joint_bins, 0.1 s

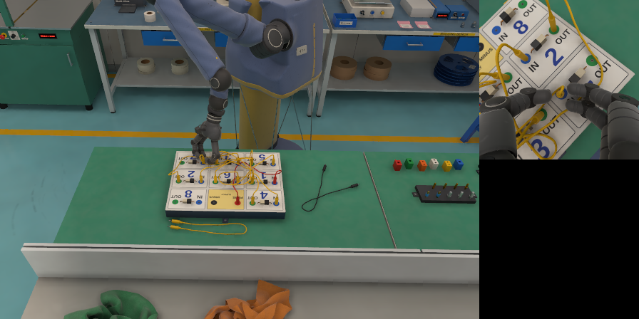R joints 36 133 -67 137 -54 -17 -69, 231 -792 66, 7 -42 -91, -99 9 -12, 23, tips 0 -24 159, 15 22 160, -15 22 160. Torso joints 553. Base. Camera 1166 -1551 1194, -50 53 -68, 71 70 2

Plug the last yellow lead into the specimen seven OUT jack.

128 130 130 129 127 130 129 38 128 128 128 128 128 128 128 128 128 128 128 128 128
